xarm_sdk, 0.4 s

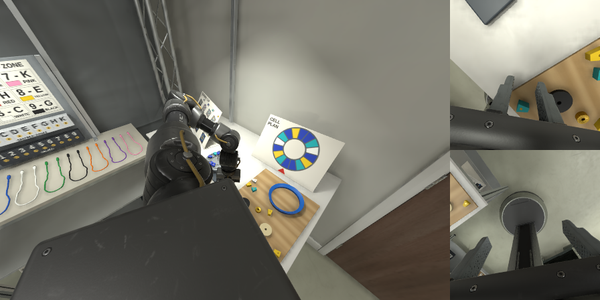R 304 -88 332, 0 0 -100, 0 -100 0, 110. L 276 492 70, 0 1 -100, 87 -49 0, 34. Base. Head 67 41. Camera 83 78 721, 29 69 -66, 92 -39 0
right.set_servo_cartesian([303.8, -87.8, 332.0, 180.0, 0.0, -0.1])
right.set_gripper_position(850)
left.set_servo_cartesian([276.5, 492.3, 70.5, -179.8, -0.4, 60.9])
left.set_gripper_position(264)
base.move(0.0, 0.0, 0.0)
head.move(67.0, 41.1)

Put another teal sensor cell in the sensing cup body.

right.set_servo_cartesian([303.9, -88.2, 331.9, 180.0, 0.0, -0.1])
left.set_servo_cartesian([251.6, 426.7, 51.9, -180.1, -0.1, 59.3])
